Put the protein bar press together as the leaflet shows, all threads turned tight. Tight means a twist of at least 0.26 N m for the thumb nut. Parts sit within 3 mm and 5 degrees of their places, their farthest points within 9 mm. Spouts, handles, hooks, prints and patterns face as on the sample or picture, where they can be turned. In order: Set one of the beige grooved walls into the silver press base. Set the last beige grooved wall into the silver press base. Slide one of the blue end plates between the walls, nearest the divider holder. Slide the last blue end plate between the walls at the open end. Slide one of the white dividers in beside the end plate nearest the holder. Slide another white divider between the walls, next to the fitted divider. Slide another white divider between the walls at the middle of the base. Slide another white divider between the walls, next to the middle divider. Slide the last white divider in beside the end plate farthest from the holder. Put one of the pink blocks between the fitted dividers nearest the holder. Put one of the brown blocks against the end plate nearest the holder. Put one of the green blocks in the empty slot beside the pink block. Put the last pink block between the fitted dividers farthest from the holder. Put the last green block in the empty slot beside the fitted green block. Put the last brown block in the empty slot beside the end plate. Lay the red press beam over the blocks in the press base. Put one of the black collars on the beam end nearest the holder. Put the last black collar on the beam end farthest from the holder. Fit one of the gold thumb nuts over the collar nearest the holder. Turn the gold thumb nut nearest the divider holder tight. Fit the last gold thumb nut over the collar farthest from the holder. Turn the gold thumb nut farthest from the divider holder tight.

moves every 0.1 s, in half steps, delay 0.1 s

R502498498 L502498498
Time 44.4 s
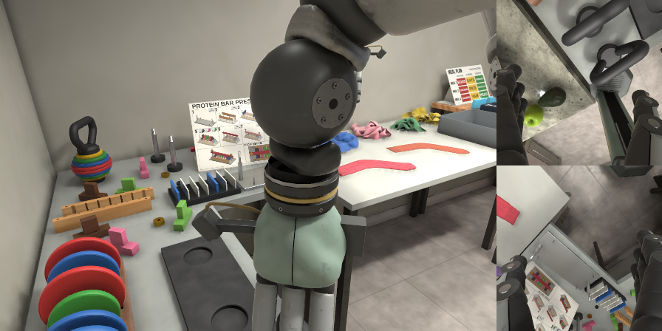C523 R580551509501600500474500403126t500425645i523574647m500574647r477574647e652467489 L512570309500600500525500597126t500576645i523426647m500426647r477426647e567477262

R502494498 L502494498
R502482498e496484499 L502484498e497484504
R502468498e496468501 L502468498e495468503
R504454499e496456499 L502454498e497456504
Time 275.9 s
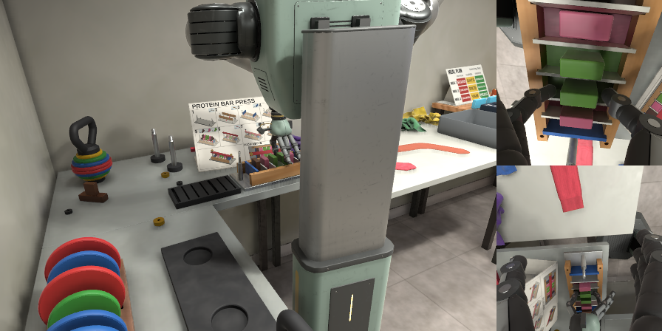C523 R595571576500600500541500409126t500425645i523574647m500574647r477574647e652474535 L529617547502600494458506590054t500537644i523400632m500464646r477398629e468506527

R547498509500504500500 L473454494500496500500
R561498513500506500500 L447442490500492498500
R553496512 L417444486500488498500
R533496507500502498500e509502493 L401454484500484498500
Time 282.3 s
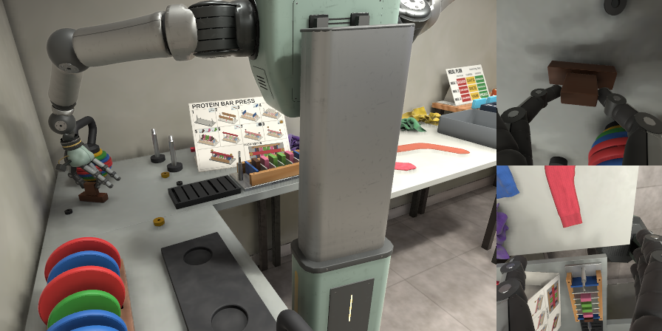C523 R609571580500600500538500408126t500425645i523574647m500574647r477574647e659476530 L359620505509599509403507524040t500530645i523397629m500472647r477398629e399508453

Lt500489497i500502502m500518495r500502502
Lt500477492i500505504m500535485r500504504
Lt500467486i500506505m500546474r500506505
Li500506505m500544475r500506505
Lt500466485i500506505m500545474r500506505
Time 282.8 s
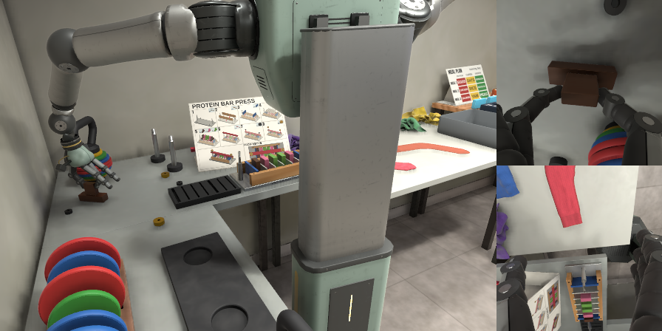C523 R609571580500600500538500408126t500425645i523574647m500574647r477574647e659476530 L359620505509599509403507524035t500528644i523402633m500475646r477402633e399508453

Lt500467486i500507505r500507505
Li500507504r500507505
Li500507504m500546474r500506504
Li500507504r500506504
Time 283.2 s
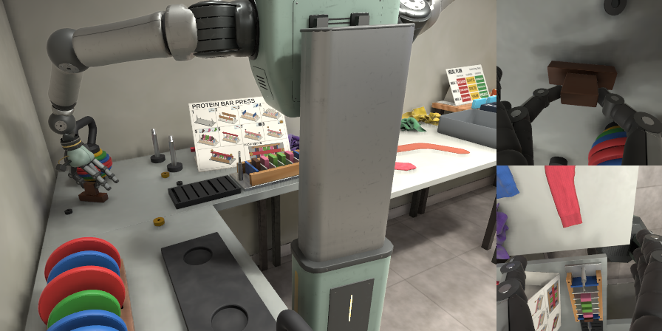C523 R609571580500600500538500408126t500425645i523574647m500574647r477574647e659476530 L359620505509599509403507524035t500528644i523410639m500475646r477410639e399508453

L502490498i500507504r500505503
L502478498
L521470505500502500500i500506503r500502501
L554468516500506500500i500505503r500502501
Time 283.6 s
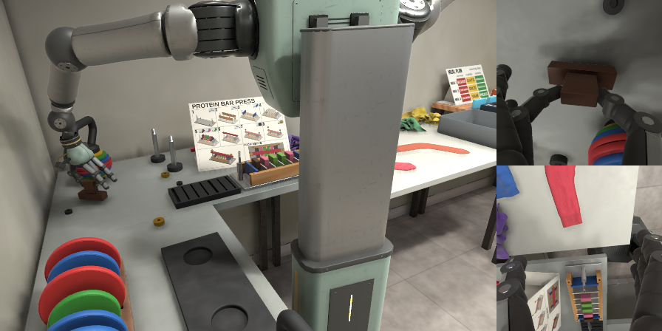C523 R609571580500600500538500408126t500425645i523574647m500574647r477574647e659476530 L360618505509599509403507524035t500528644i523418643m500475646r477415642e398507452

L581470524500508500500
L595472530500510500500
L602472533500512500500r500502501
L604472533500514498500
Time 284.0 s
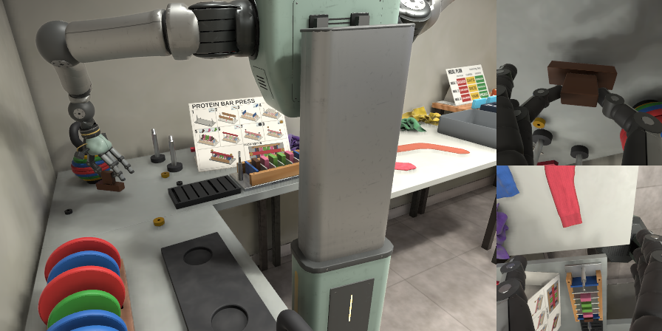C523 R609571580500600500538500408126t500425645i523574647m500574647r477574647e659476530 L377612511509599509405506531035t500528644i523422645m500475646r477417643e398504446

L602474533500512498500
L603476531500512500500
L603476531500512500500
L605476531500512498500e501490533
